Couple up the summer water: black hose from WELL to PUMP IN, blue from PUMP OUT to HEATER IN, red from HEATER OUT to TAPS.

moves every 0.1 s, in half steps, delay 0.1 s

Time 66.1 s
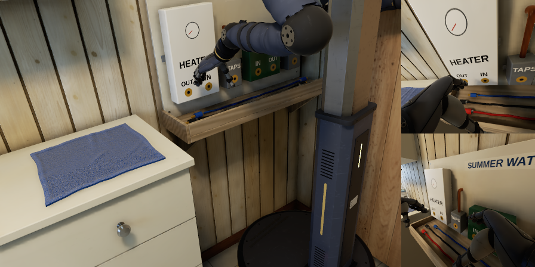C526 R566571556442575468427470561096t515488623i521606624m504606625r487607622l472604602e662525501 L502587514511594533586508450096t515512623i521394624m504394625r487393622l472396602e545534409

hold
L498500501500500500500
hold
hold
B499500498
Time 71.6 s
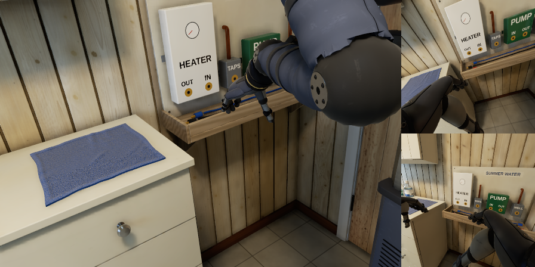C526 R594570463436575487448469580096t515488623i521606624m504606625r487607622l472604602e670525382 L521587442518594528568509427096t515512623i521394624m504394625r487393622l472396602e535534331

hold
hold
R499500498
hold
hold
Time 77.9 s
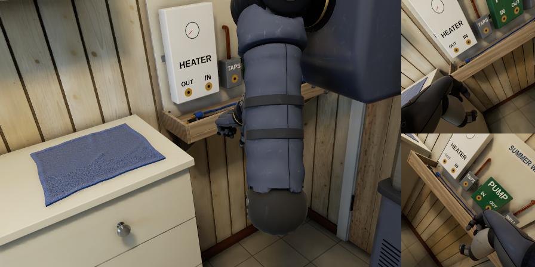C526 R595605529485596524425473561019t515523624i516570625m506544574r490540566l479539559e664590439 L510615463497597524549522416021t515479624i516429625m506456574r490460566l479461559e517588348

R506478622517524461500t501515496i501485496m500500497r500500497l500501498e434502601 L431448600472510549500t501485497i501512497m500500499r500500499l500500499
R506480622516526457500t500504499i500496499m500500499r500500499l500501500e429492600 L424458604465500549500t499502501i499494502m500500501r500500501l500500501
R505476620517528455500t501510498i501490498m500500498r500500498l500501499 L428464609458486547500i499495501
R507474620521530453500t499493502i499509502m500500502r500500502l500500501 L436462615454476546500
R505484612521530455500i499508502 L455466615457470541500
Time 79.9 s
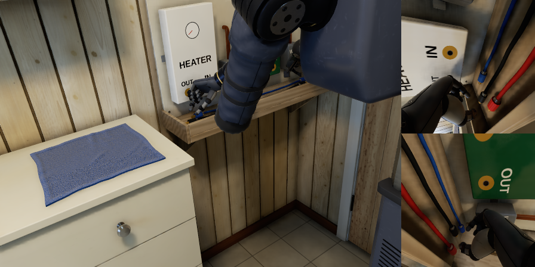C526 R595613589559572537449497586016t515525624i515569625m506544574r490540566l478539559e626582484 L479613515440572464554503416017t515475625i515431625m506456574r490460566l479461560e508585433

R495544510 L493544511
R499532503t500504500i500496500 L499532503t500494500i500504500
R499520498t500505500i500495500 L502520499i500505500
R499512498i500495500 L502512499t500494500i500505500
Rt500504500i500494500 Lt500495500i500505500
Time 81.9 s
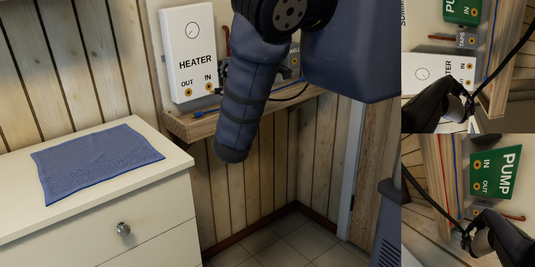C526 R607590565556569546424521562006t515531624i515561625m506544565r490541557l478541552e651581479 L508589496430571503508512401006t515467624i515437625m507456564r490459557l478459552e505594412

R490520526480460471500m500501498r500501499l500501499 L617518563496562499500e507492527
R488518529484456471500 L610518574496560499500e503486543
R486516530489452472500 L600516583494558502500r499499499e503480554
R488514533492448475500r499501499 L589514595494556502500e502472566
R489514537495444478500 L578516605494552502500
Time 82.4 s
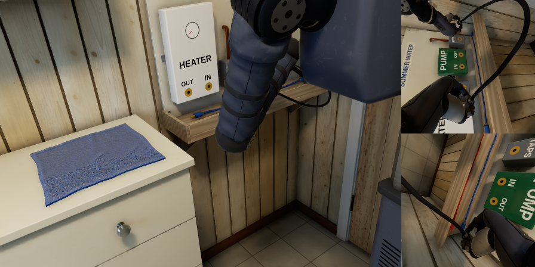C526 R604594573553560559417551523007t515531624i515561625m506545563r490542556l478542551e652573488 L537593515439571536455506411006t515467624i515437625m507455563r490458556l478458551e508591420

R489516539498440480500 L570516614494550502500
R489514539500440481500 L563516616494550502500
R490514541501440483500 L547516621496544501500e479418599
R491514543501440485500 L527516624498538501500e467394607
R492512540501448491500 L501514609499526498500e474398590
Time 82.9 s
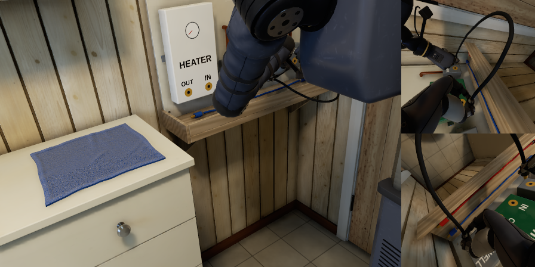C526 R601598585525554580427565479007t515531624i515561625m506545563r490542556l478542551e654566494 L555598546456571555422500437006t515467624i515437625m507455563r490458556l478458551e508578442

R493508532503460495500 L490512585499516498500e491418564
R497504518501476497500 L490506554499508498500e498444540
R498500507502486499500 L493500530501504497500e499466521
R499498503 L495498512
hold
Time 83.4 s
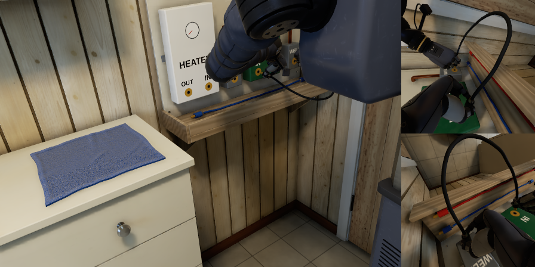C526 R598600591504552585438568461007t515531624i515561625m506545563r490542556l478542551e653562497 L554600563462572559416500446006t515467624i515437625m507455563r490458556l478458551e505559458

hold
R495500504 L493498511e499484509
R492500509 L487496519e497470516
R490498509 L487494517e497472516
R492498507 L491498511e497482509
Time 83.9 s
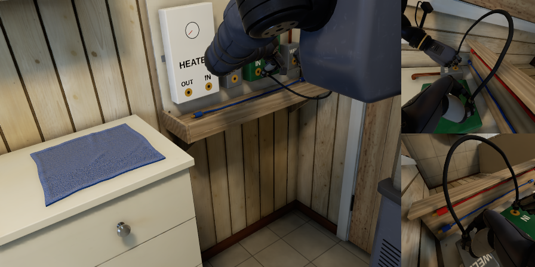C526 R598600593504552585438568461007t515531624i515561625m506545563r490542556l478542551e652562498 L552600565463572559416500446006t515467624i515437625m507455563r490458556l478458551e505555460

R494498506499500498500 L494498506497500499500e499484509
R496496506497502497500 L496496508e501480510
R493494504492504496500 L498494507492498496500e507476515
R490494503490506495500 L496494508489496493500
R492494502494504496500 L496494506492496494500
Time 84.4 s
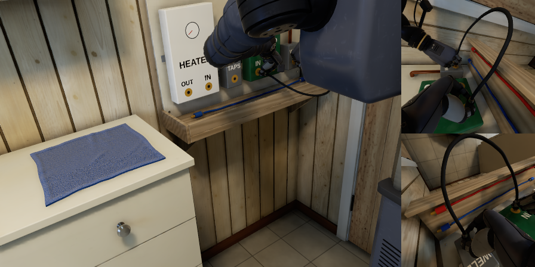C526 R596599594507555583439568460007t515531624i515561625m506545563r490542556l478542551e648561500 L551599567464575556416500446006t516467624i515437625m507455563r490458556l478458551e505550462

R496498501497502497500 Le502488506
hold
hold
hold
hold
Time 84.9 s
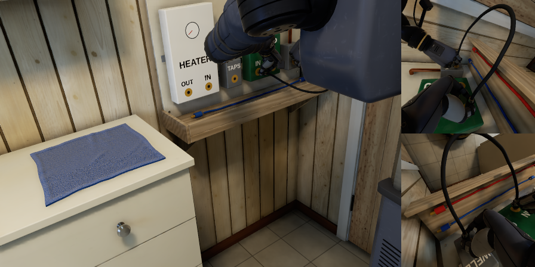C526 R595599594509557582439568460007t516531624i515561625m506545563r490542556l478542551e646559502 L551599567464577553417500445006t516467624i515437625m507455563r490458556l478458551e505548464

hold
hold
R498500501
Lt499481493i503519493r500499500
Rt500518494r500501500
hold
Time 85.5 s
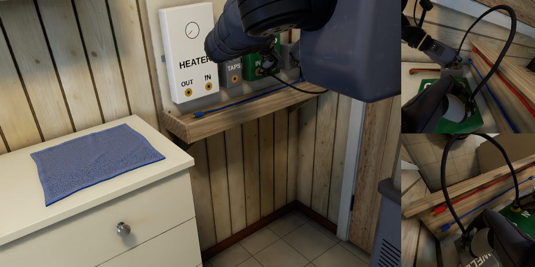C526 R595599594509557582439568460007t516531624i515561625m506545563r490542556l478542551e645559502 L551599567464577553417500445006t516467624i515437625m507455563r490458556l478458551e505548464

Rt500522492i504478491 Lt500477491i504523491
R495500504t502530487i506471486 L495500504t502470487i506530486
R494500508t502531486i506470485 L493500504t502469486i506531485e497492503
R493500511t501532486i506468484 L489500506t502469486e496486506
R492498513 L486502509i506531485e497486505
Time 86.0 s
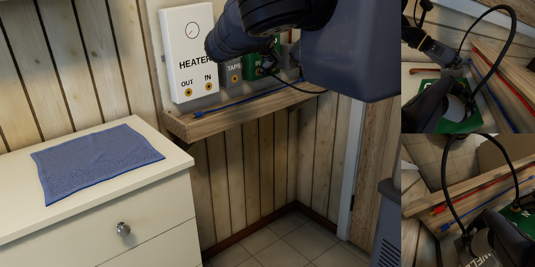C526 R595599595510557582439568459006t516532624i515561625m506545563r490543556l478542551e645559502 L551598567464577553417500445006t516467624i515438625m507455563r490457556l478458551e505547464

R490498514 L485502511e499490504
R490498516 L485502511
R491500511 L490502507
R495502504 L492502502
hold
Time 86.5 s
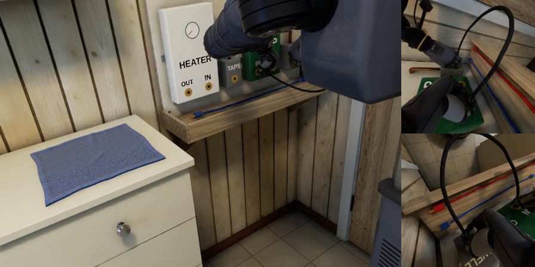C526 R595599596510557581439568459006t516532624i517561625m506545563r490543556l478542551e643558503 L550598568465577553417500445005t515466624i516438625m507455563r490457556l478458551e505545465

R497500503 L495502504
hold
hold
R496500501t501524490i504475489 L494500502t502476491i504525490
R498500501t500509498i501491498 L496500499t500492498i501509498
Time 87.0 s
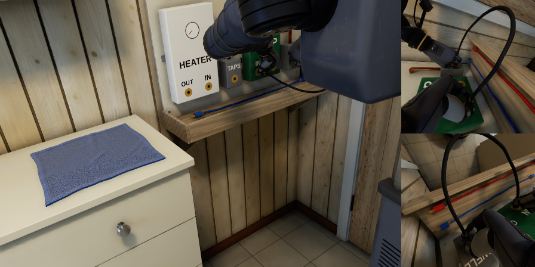C526 R595599596510557582439568460006t516532624i516561625m506545563r490543556l478542551e643559503 L550599568465577553417500445006t515466624i516438625m507455563r490457556l478458551e505545464

R499500498t500499500i501501500 L497502499t500501500i500499500
R501500497503498501500t500498500i501502500 L499502496503500501500t501502500i501498500
R506504494513486508500t500497500i501503500 L503506491516500512500t500503500i500497500e489514491
R511508488526474517500t500497500i500503500 L508508485533502523500e486530483
R516510484532466521500 L515510481543504530500t500502500e491550473
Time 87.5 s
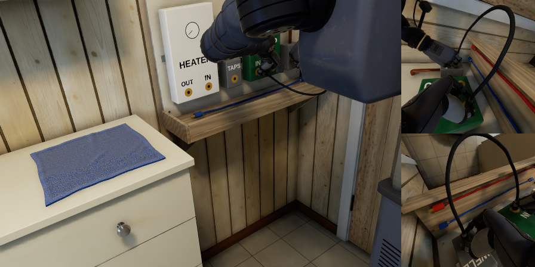C526 R595599595501552586439568460011t516528624i517564626m506545563r490543556l478542551e647560501 L550599567460570559417500445011t514470624i516433626m507455563r490457556l478458551e503546464

R516508484535464522500t499503500i499497500m500498509r500497508l501497506 L517510480547504529500t500498500i499500500m500501509r500502507l501503507e502564468
R512506492524474515500t499505500i499495500m500498511r500497510l501497509 L511506488534502521500t501497499i500503499m500501511r500503510l501503508e507550475
R506504498511490507500i499494499 Lt501499500i500502500l501502507
R498500501t500504500 Lt500497500i500505500
Rt500501500i500497499 Ll500500501
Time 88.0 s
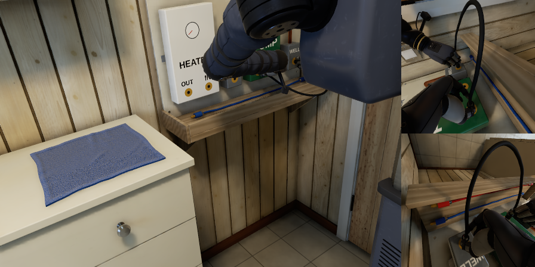C526 R597600593477532592438568461005t515531624i515560625m506543573r490540565l479539559e660566491 L552600565452544576416500446008t515468624i515435625m507456573r490460565l479461559e503557458

Rt500505498i501493498m500500499r500500499l500500499 Li500505500
Rt500506498m500500497r500500497l501500497 L501500497t501496499i501505498
Lt501490497i502510497m500500497r500500497l501499498
Rt500503499m500500497r500500497l501500497 Lt501487496i502513496
R499496503m500500497r500500497l500500498 L496498501m500500497r500500497l501500497
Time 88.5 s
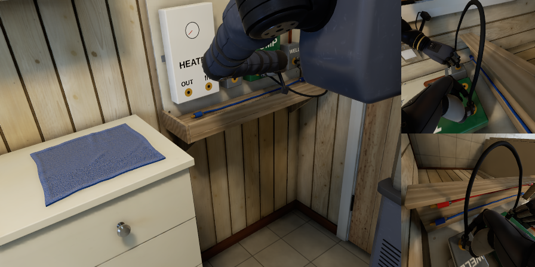C526 R597600593477532592438568461002t516533623i516558625m507543571r490540563l479539557e660566491 L552600565452544576416500446001t515465624i516442624m507456572r490460565l479461558e503558458

R496494508m500500497l500500498 L495496504t501488496m500500497r500500497l501500498
R492494513t500504499m500500497r500501497l500501498 L486496509i502512496m500500497l500500498
R485494519t500506499i501494499m500500497 L478498516t501487496m500500497r500500497l500500498
R481494527t500508498i501493498m500500497r500501497l500501498 L467502521m500500497r500500497l500500498
R477494533t499509498i501492498m500500497l500501498 L455504529
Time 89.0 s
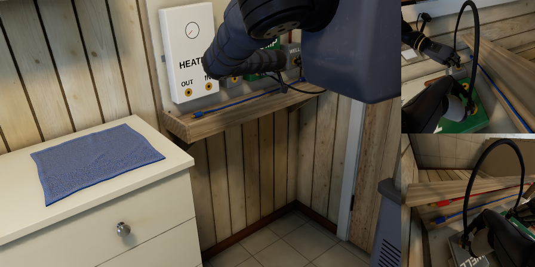C526 R597600594478533592438568461002t517533624i517556624m507544567r490541559l479540554e658565492 L552599565453544576415500447000t516464624i516442625m507456568r490460560l479460555e503557458

R476492537t499508498i501493498m500501498r500501498 L451504530m500500497r500499497l500499498
R475492540t499506498i500495498l500501499 L451506530501496502500
R474492538m500501500r500501500 L452506528m500500497l500499498
R479494532504500501500t499504499i500495499m500500502r500500501l500500501
R486496523r500500502l501499502 L466506519m500499498r500499499l500499499
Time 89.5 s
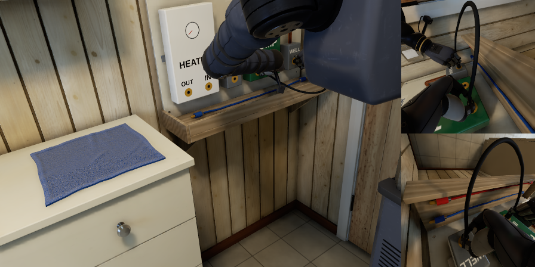C526 R595599595478534591439568460002t517534623i517557624m507544564r490542557l478541552e655565494 L551599566455544577414501449000t516463623i517441625m507456564r490459557l478459552e502557458

R493498511 L482504510
R498500501m500500502r500500502l501499502 L494504502
R502500493 L503502497r500498499
R504500492 L505502496
R503500495t499509498i501493498r500500499l500500499 L503500497
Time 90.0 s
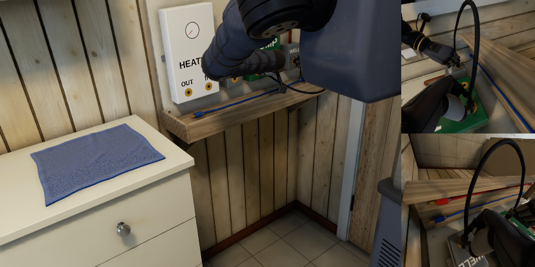C526 R595599594477532592439569461003t517532624i516556625m507544567r490542560l479540555e658565492 L551599566452544576415500447000t515463623i516441625m507455562r490458556l478458551e502558458

R503500497t500510497i501492497m500500499l500501499 L503500497500500500500
R503500497500502500500t500511497i501491497m500500498r500501498l500501498 L504498499
R505500496t501513496i502489496m500500497r500501498
Rt501513496i502488496l500501498
Rt501514496m500500498r499501498
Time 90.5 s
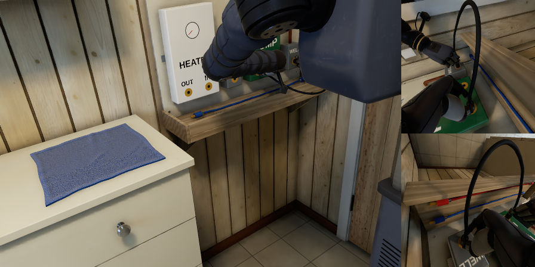C526 R596600594477532592438568461002t515534624i516556625m507544565r490542558l479541553e659565492 L551600566452544576415500447000t515463624i516441625m507455562r490457556l478458551e503558458

R503500497t501512497i502489496 L503498497m500500501
R502500499t501505498i501496498m500500502r500499502l501500501 L502498499t501496499i501505498m500501504r499500503l501501502
R500500500t500495500i499507500m499499507r500499504l501498506 L500498500t501507500i500495500m500503506r500504505l500501503
R501500502t500491500i499512500m499499506r500498507l501498507 L499498503t500511500i499490500m499500507r500501506l500502505
R496492493496504501500t500490500i499512500m500500503 L497486490499492496500t500512500i499489500m499500505r500501504l500501503
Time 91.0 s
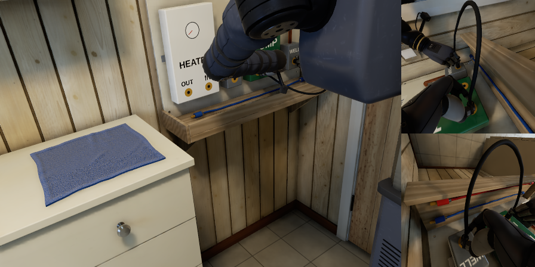C526 R596600594478532592438568461004t515532624i516560625m506544569r490542560l479540555e659565492 L552600566452544576415500447004t515467624i516439625m507457567r490459559l478459554e503558458

R488470468493514504500t500494500i499508500m500500502r500499504l500499503 L496456461491472486500t500507500i499493500m500500503r500500503e483492499
R483454449488528508500i500502500m500500502 L492438435483454474500i500498500m500500502r500500502l501500502e482494497
R486452450483540514500r500500502e502512487 L481442428481440466500m500500502r500500502e497502497
R490462461478546516500i500499500m500500502e486518494 L470462434481430462500m500500502r500500502e509502503
R488470470478548516500m500500502r500500501 L466476446486424463500m500500502r500500502l500500502e512478517
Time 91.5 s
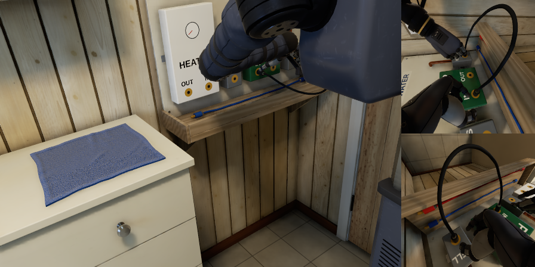C526 R594591585496540591425560470017t515524624i516569625m506543572r490540566l479539559e661566490 L548589552440562550440507420018t515476624i515431625m506456572r490459564l479460558e501557457

R488472475478548517500m500500502 L465484457493422465500m500500502e511456528
R485472473481548521500 L464490465500420468500r500501501e514446531
R484474469484550522500 L462496468505420471500e516448529
R479478469486550523500 L458500474511420469500e512464519
R478480469489548525500 L455506477517422467500e503478510
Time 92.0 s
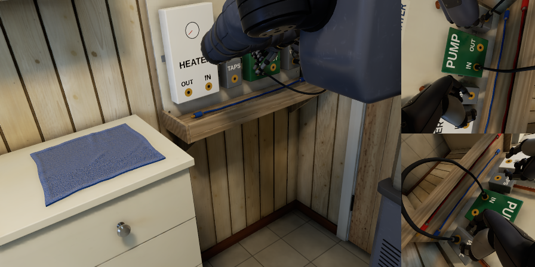C526 R591585577525558578409541499017t515524624i515569625m506543574r490540566l479539559e653571490 L539587540444583507510515402017t515476624i515431625m506457574r490460566l478460559e503548463

R473484469494548527500 L450512481522426464500e489482504
R471488469497548528500 L448516481527430460500e470484497
R469490468498546528500 L446520482530434457500e459508484
R470488472500544525500 L446524482536438455500e452534469
R476490476499536521500 L445530484538442454500
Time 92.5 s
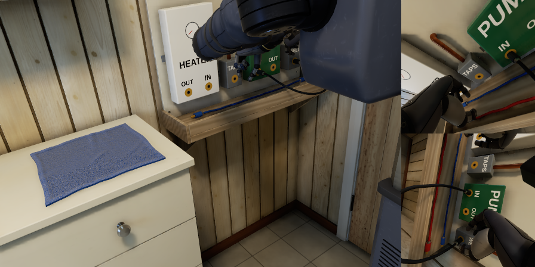C526 R585581568539569560409518538017t515524624i515569625m506543574r490540566l479539559e641578486 L527592535477597501573518434017t515476624i515431625m506457574r490460566l478460559e498545463

R484494482499526517500 L445532486542444453500
R490498489501516510500 L448536487544444454500
R494498496501508504500 L453542490544446454500
L457550497549448455500
R500500500500502500500 L458564512550452459500
